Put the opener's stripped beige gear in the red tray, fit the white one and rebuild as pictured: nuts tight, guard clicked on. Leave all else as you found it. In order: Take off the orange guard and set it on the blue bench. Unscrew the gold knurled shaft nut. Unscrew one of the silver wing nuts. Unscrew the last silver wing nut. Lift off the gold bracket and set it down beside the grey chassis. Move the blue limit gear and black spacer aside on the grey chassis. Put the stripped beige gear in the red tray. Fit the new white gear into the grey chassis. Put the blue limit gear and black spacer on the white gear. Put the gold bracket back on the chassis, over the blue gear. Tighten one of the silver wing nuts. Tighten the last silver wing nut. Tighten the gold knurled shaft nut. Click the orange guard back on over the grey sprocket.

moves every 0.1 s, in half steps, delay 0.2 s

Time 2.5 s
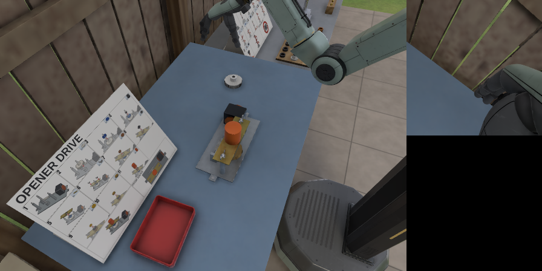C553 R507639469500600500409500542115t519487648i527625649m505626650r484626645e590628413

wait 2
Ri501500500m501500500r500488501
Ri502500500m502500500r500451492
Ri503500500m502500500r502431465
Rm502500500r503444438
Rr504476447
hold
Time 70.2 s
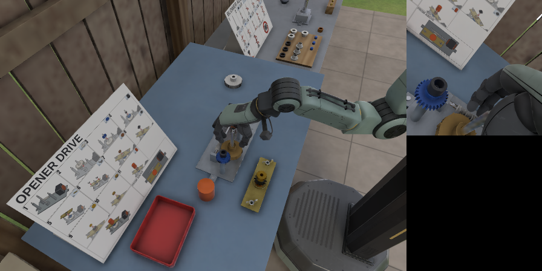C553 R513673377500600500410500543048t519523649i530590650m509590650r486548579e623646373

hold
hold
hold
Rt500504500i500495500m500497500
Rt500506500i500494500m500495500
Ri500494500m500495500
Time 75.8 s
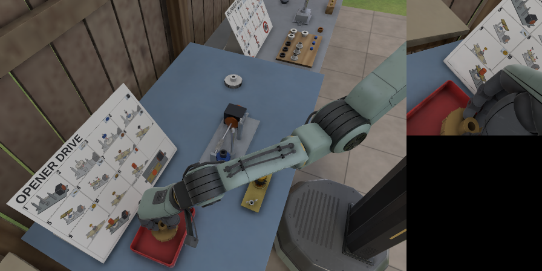C553 R461678311500600500402500518018t520535649i531573650m509572649r486552568e570619345

R500510500
hold
hold
R502500500t501515496i498492497m499494497
Rt500505499i499497499m500498499
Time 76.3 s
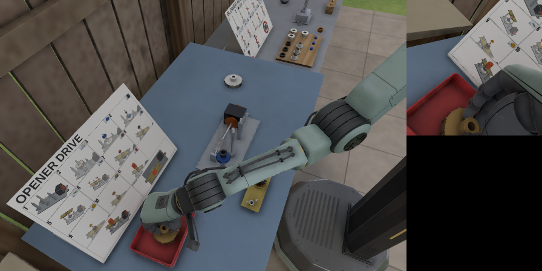C553 R461683311500600500402500519018t520535649i531573650m509572649r486552568e570619345

Rt500499500i500501500m500501500
hold
Rt500499500m500501500
Ri500501500
Rt500497500i500503500m500503500
Rt500494500i500509500m500509500r500499503
Rt500491500i500511500m500511500r500499506
Ri500509500m500510500r500499506
Rt500497500r500499506
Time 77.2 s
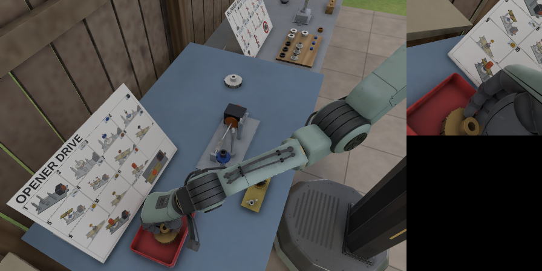C553 R461683311500600500402500519029t519530649i531578650m508578650r486552569e570619345

Ri499502500r500498505
Rr500498504
Rt500501500r500499503
R500496500
R500470500
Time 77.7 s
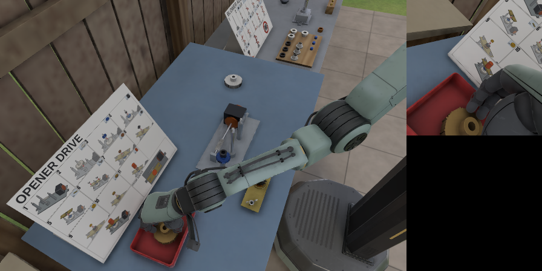C553 R461683311500600500402500519045t519524649i531588650m508588650r487549578e570619345

R501444504
R506430515
R511428530500502500500
R517428554
R526434575500504498500
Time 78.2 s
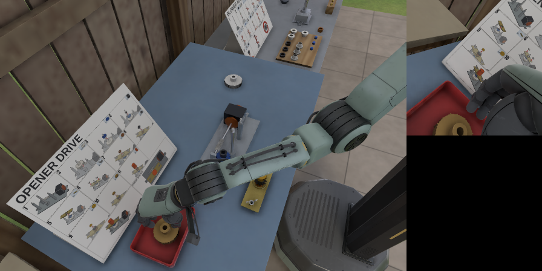C553 R462673312500600500402500519044t519525649i530588650m508588650r487549580e571620346

R531438584
R532438586500504498500
R532440588500506498500
R532442588
R533454593501504496500
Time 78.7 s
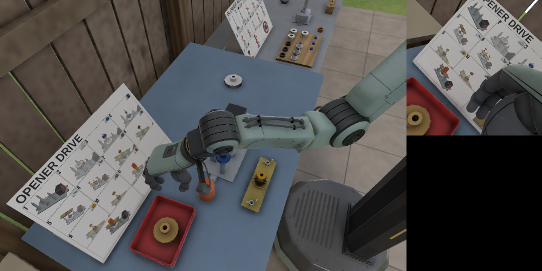C553 R469654332499600500402499522044t519525649i530588650m508588650r487549580e577627355

R534468599503506496500
R536484603502506498500
R537496606
R539500606500504498500
R539500606500506498500
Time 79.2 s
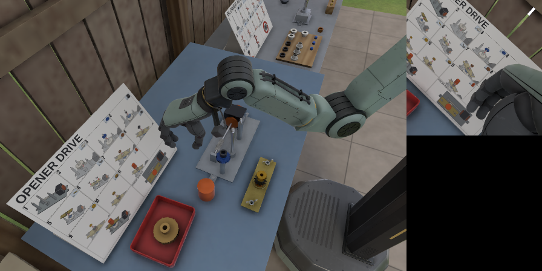C553 R479643358499600500404499526044t519525649i530588650m508588650r487549580e582632366

R537500604500506498500
R537500604500506498500
R537500604502506498500
R537500604502504500500
R538502602500504500500
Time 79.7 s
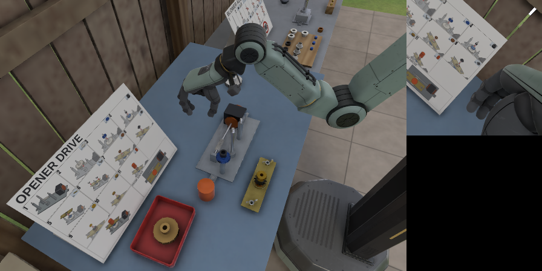C553 R490643387500600499405500531044t519525649i530588650m508588650r487549580e589636377

R538502602500506498500
R537500604500506498500
R537498604502506500500
R538500602502506500500
R538502602
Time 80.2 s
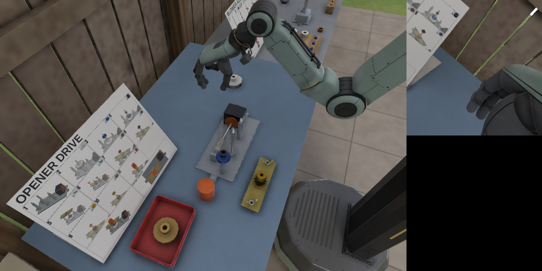C553 R501643416500600499406500535044t519525649i530588650m508588650r487549580e595638388

R538506602500504498500
R536514601500506500500
R533536593502506500500
R531560582
R528574574502504500500
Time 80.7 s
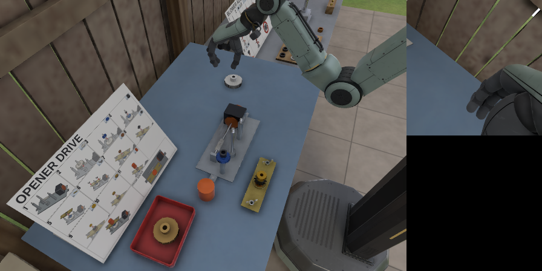C553 R511645445500600499408500539044t519525649i530588650m508588650r487549580e599637398

R525578569502504500500
R524580565502504500500
R523576557500504500500
R516570537
R507558519
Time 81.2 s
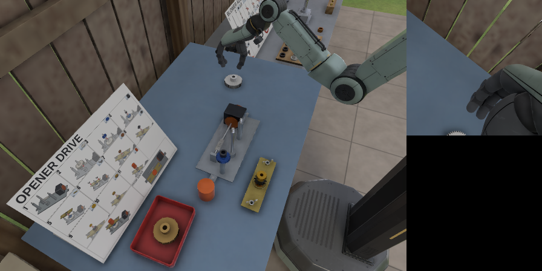C553 R519664466500600500409500542044t519525649i530588650m508588650r487549580e605639402

R501534506
hold
R500502498
R500500498
R500502498t500502500i500497500m500499500
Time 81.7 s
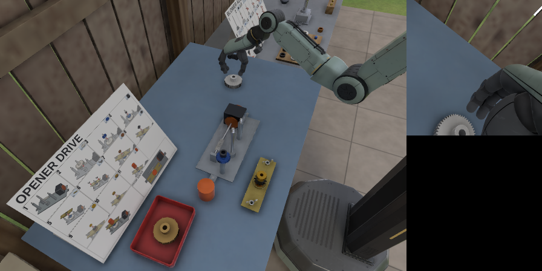C553 R521677472500600499410501543044t519525649i530588650m508588650r487549580e608639402

R500516500i500498500
R502532500t501508498i500496499m500496499r500500498
R504534499t500501500i500499500m500498500r500499500
R502528498502502500500t500504500i500497500m500498500r500500499
R502518500t500498501i500501500m500500501r500500501
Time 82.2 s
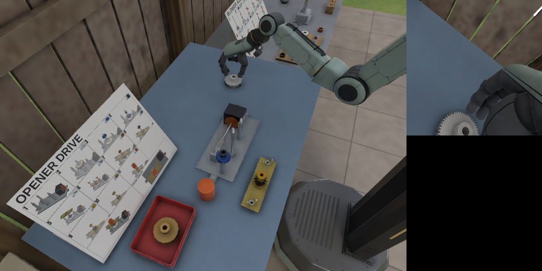C553 R522680472500600499410501543038t520528648i530585650m508586649r487549579e608640402

Rt500498500i500501500
hold
hold
Rt500502500i500498500m500498500
Rt500505500i500495500m500494500
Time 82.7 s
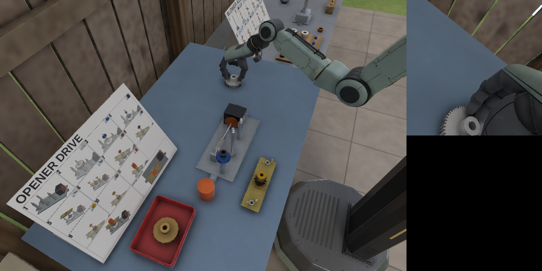C553 R522685472500600500410500544038t520527648i530585650m508585650r487548580e609640400

Ri500495500
Rt500504500i500495500m500494500
Rt500503500i500495500m500494500
Rt500503500i500495500m500494500
Rt500504500i500495500m500494500
Rt499500500i500499500m500499499
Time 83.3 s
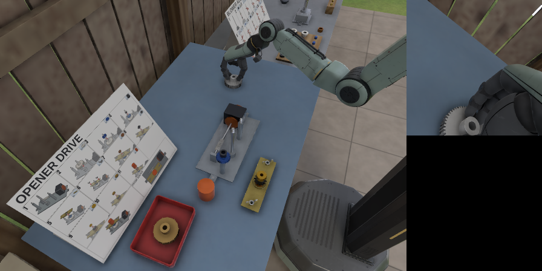C553 R522684472500600500410500544025t520533649i530578650m508577650r487548580e609640400

Rt500507498i500497499m499497498r500500499
Rt501515496i499494498m499494497r500500496
R500498500t502519494i499491497m499491496
R500486500r500500496
R498472500t502515496m500492497r500500497
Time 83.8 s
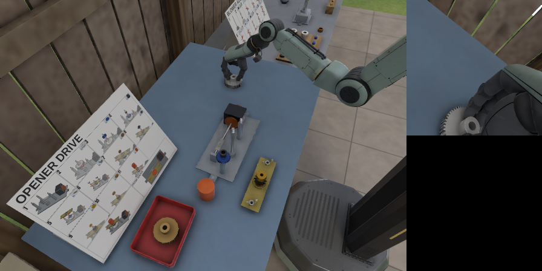C553 R522685472500600500410500544020t519535648i531575650m508574650r487548578e609640400

R498454500t501511497i499493498m500493498r500500497
R501440496t501513497i498492498r500501497
R499426482t502515496i498491497m500492497r500501497
R496422461t502517495m500491496r500501497
R495434434t502518495i499490497r500501497
